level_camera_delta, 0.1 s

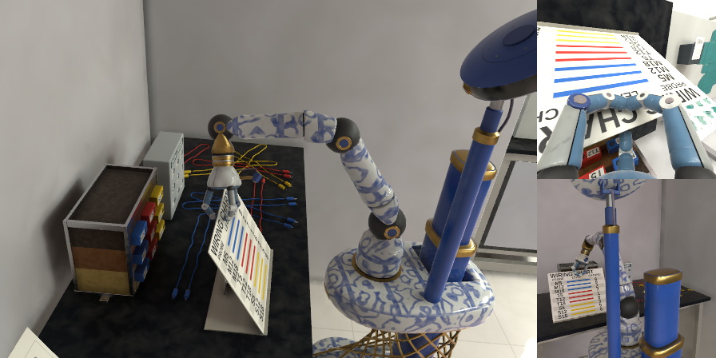R -59 753 1052, 11 88 -46, -54 -33 -77, 2, tips 0 -7 132, 4 2 132, -13 6 132. Base. Camera 990, 4 50 86, 100 -7 0

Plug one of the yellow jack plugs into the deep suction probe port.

R515493500500500500498t500510492i485491487m516492488 B500500500
